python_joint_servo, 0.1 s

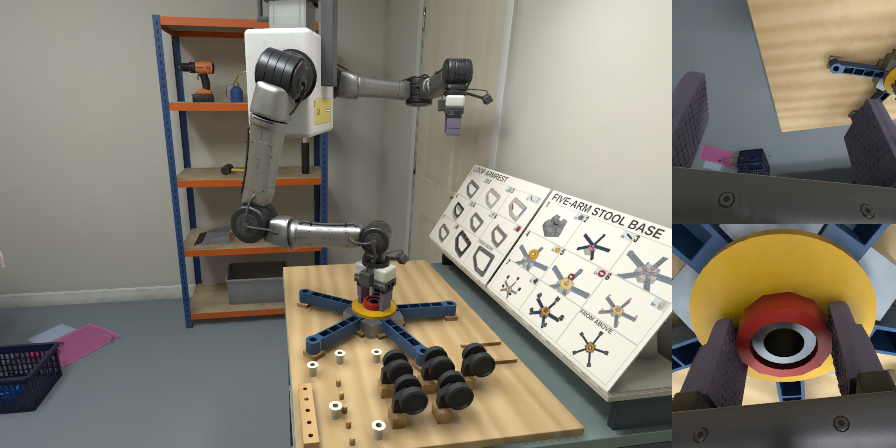R joints -17 2 4 110 3 -93 115, 288 -269 903, 0 0 -100, 88 -48 0, 56. L joints 83 36 -77 112 89 -100 75, 470 130 1311, 0 0 -100, 0 -100 0, 94. Torso joints 599. Base. Camera 383 -1243 1406, -19 94 -29, 98 20 1
right.servo_j([-0.293, 0.032, 0.070, 1.915, 0.049, -1.624, 2.013])
right.gripper.move(0.056)
left.servo_j([1.457, 0.636, -1.347, 1.963, 1.545, -1.750, 1.314])
left.gripper.move(0.094)
torso.move(0.599)
base.move(0.000, 0.000, 0.000)

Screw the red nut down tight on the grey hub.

right.servo_j([-0.293, 0.026, 0.075, 1.915, 0.045, -1.625, 2.025])
right.gripper.move(0.070)
